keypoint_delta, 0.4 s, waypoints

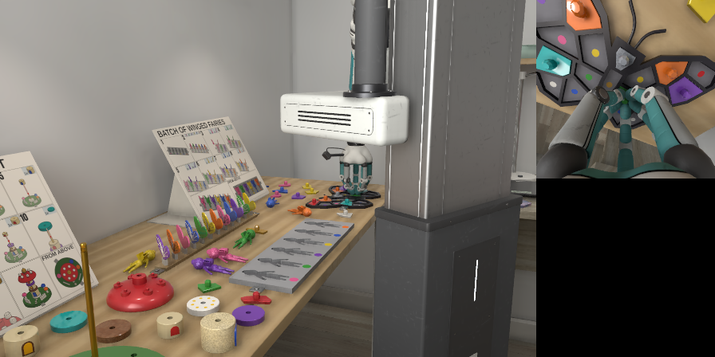R 279 380 1574, 0 100 0, 74 0 68, 11, tips 0 -13 147, 12 -4 147, 8 11 147, -8 11 147, -14 -4 147. Base. Camera 407, 0 21 98, 100 2 0

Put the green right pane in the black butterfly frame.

R499497500509500507493500492t500510493i485505490m492489491r509487490l514505490 B500500500
